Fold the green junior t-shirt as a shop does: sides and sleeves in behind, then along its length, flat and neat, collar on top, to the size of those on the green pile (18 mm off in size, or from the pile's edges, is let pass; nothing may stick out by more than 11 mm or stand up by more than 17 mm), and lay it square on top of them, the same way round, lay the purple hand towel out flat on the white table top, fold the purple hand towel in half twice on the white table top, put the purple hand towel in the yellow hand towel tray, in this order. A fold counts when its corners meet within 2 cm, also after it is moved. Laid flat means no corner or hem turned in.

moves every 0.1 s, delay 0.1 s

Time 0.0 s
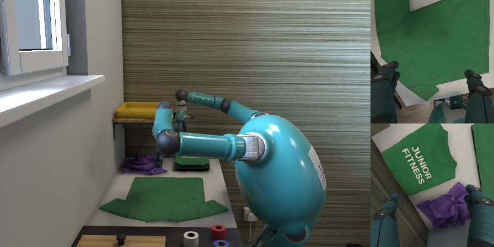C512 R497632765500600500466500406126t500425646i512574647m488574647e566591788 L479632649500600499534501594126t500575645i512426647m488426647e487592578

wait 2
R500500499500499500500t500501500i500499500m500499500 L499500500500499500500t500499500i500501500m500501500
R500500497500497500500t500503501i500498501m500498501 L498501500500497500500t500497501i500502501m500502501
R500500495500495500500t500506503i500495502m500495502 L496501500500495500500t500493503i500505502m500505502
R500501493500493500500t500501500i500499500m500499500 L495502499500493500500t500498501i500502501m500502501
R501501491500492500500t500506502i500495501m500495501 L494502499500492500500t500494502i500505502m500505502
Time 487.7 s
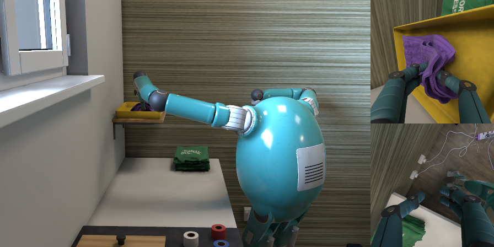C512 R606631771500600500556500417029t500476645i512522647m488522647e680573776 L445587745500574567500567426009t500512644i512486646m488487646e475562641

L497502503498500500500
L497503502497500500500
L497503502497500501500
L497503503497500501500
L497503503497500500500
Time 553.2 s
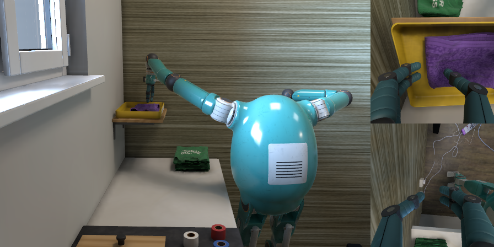C512 R652631779500600500515500401029t500476645i512522647m488522647e721573752 L448582783491599496493496400046t500532646i512469647m488469647e488551726

L500491486504501499500t500505500i500496500m500495500
L501491482504501499500t500504500
L501492480505502499500t500506500i500494500m500495500
L501494479505502499500t500503500i500496500
L501495478504501500500t500506500i500494500m500494500
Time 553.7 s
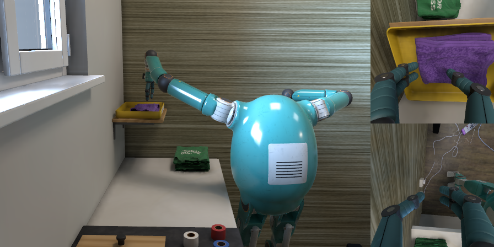C512 R652631779500600500515500401029t500476645i512522647m488522647e721573752 L448577775492600505491504401058t500538646i512463647m488463646e479551711

L501496479504501500500t500503500m500496500
L501498480504501499500t500506500i500494500m500494500
L500500481504501499500t500503500i500496500m500496500
L500500482504502499500t500506500i500494500m500494500
L500500482504502499500t500504500i500496500m500496500
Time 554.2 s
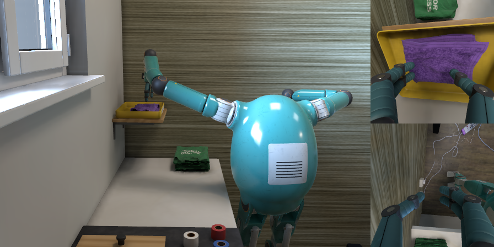C512 R652631779500600500515500401029t500476645i512522647m488522647e721573752 L449576764492599513489512401071t500544646i512457647m488457647e472552694

L500500482504501499500t500506500i500494500m500494500
L500500481504501499500m500496500
L500500481504501499500t500506500i500494500m500494500
L500500481504501499500t500504500i500497500m500497500
L500500483503501499500t500505500i500495500m500495500
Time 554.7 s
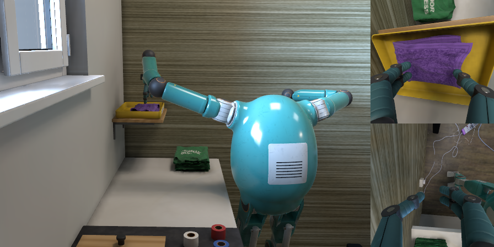C512 R652631779500600500515500401029t500476645i512522647m488522647e721573752 L449576754494598521487520403085t500552646i512449647m488449647e470552679

L501500484503501499500t500503500m500497500
L501500486503501500500t500504500i500495500m500495500
L500500487502501500500m500497500
L499500490502501499500t500503500i500497500m500496500
L500500492t500503500
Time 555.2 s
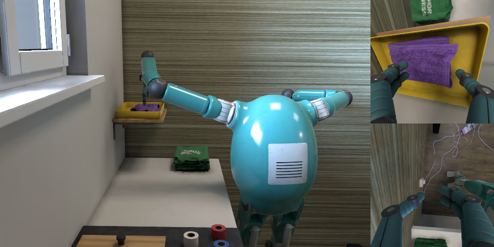C512 R652631779500600500515500401029t500476645i512522647m488522647e721573752 L449576746495596526485525404096t500557646i512444647m488444647e471552667

L500501495501500500500
L500500497
hold
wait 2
L500500501t500497500m500501500
L500500502t500493500i500502500m500503500
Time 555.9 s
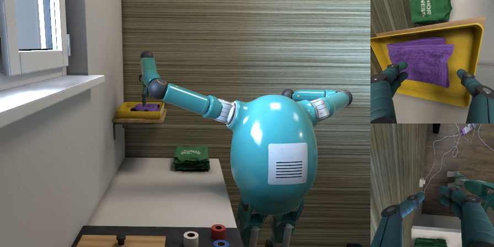C512 R652631779500600500515500401029t500476645i512522647m488522647e721573752 L449576744495596528485527405100t500559646i512443647m488442647e472552664

L500500503t500495500i500503500m500504500
L501500504499500500500m500505500
L502500506498500500500t500499500i500503500m500505500
L502501508498500500500i500503500m500505500
L502501509498500500500t500498500i500503500m500505500
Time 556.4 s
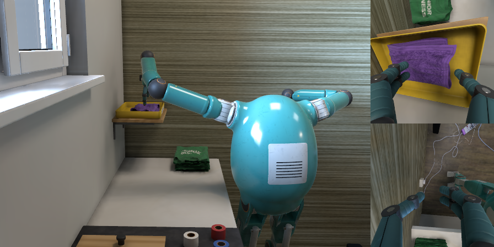C512 R652631779500600500515500401029t500476645i512522647m488522647e721573752 L450576747495596526485525404090t500554646i512446647m488448647e471552668

L502500511497500500500t500494500i500507500m500505500
L503500512497499500500t500496500i500503500m500505500
L503500513496499500500t500494500i500507500m500505500
L503500514496500500500t500493500i500504500m500505500
L503501515496500500500t500498500m500504500
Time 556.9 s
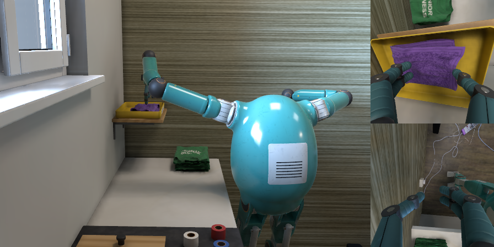C512 R652631779500600500515500401029t500476645i512522647m488522647e721573752 L451576752495598521486520403079t500549646i512451647m488454647e470552675

L503501515497499500500t500499500i500504500
L504501514497499500500t500499500i500504500e503497519
L504501514496500500500e504497519
L503500514496500500500t500497500
L503502514496500500500i500502500m500503500
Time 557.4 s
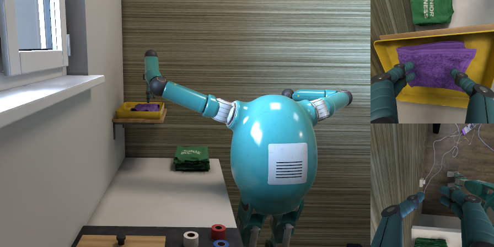C512 R652631779500600500515500401029t500476645i512522647m488522647e721572752 L453576760496599514486513402070t500545646i512457647m488458647e471552687

L503501513497499500500i500501500m500501500
L503501513496499500500t500497500i500502500m500503500
L504502514496500500500t500499500i500500499m500499500
L504502514496500500500
L504503514496499500500
